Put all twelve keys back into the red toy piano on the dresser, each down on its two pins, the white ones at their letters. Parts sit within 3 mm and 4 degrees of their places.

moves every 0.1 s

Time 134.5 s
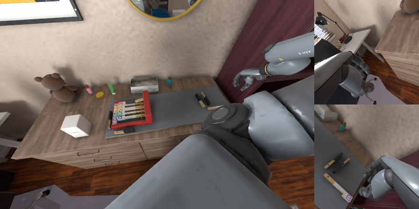C553 R620608359511599494472509595023t517527624i525567625m506566625r487540567e588501271 L348619227499600501590501456023t517473624i525433625m506433625r486432621e411569132 E462552

R482492505502510514500e518523509
R501488506503501498500e509514517
R499492501502503502500
R493496499
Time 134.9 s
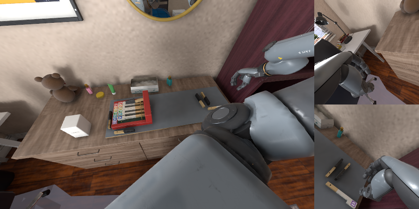C553 R615607361502600495477505597023t517527624i525567625m506567625r487540567e588502270 L348619227499600501590501456023t517473624i525433625m506433625r486432621e410569132 E462552

hold
hold
hold
R501494498501501499500
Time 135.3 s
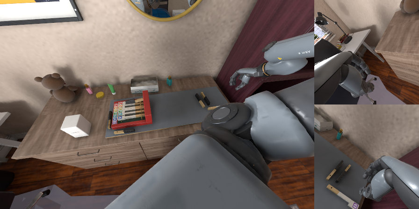C553 R614607361499600495478504597023t517527624i525567625m506567625r487540567e589503270 L347619227499600501590501456023t517473624i525433625m506433625r486432621e410569132 E462552

R512489500500492488500e503509523
R509494495498489487500e502508524
R484500497497494498500e509514519
R462502502497499508500
